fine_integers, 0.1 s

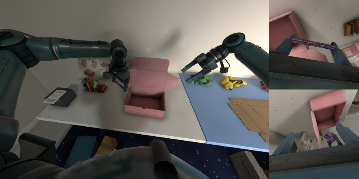R 586 -163 223, -6 61 -79, -100 -3 5, 108. L 483 195 169, 13 14 -98, 48 86 19, 89. Base. Head 13 42. Camera 111 19 494, 72 17 -67, 23 -97 0
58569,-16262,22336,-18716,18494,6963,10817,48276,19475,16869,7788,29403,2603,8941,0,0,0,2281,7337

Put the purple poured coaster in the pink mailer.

58564,-16263,22332,-18713,18490,6960,10817,47990,15831,16384,5425,29135,1909,7963,-13,-1,-1,2281,7336
